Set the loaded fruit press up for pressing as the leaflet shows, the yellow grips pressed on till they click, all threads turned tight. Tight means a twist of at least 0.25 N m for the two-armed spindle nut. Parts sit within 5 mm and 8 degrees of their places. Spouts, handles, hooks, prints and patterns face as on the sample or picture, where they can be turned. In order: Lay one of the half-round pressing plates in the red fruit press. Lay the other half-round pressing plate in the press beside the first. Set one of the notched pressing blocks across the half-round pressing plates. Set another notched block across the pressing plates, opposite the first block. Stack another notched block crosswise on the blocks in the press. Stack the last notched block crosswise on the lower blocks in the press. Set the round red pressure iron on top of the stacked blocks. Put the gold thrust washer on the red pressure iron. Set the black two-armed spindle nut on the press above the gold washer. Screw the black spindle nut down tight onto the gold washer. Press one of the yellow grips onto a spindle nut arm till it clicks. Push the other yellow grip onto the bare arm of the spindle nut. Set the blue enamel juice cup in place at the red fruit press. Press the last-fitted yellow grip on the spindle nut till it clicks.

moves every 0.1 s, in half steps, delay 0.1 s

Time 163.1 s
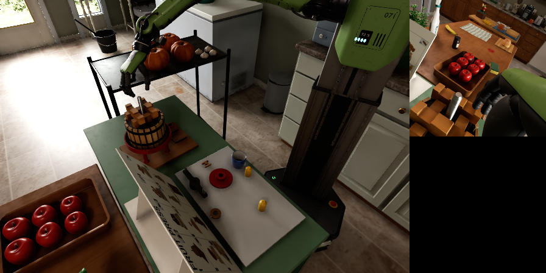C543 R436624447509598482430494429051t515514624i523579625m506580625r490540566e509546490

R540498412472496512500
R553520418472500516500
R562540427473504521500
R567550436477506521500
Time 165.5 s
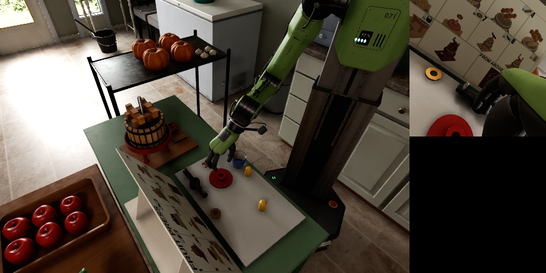C543 R512671397498600501417499445051t515514624i523579625m506580625r490540566e566636476

R500502498
R500510500
R500522500500498500500
R500538500
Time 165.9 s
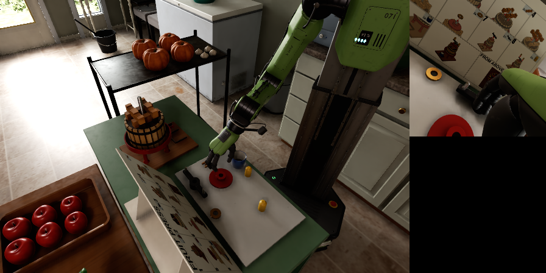C543 R512671397498600501417499445051t515514624i523579625m506580625r490540566e566636476

R498548498498498498500
R500550500498498498500
R500546500500496500500
R500538500500496500500
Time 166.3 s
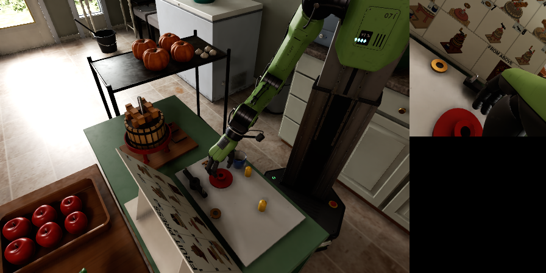C543 R512680396499600500418500443051t515514624i523579625m506580625r490540566e568636476

R500528500
R500518500
R500514500
hold
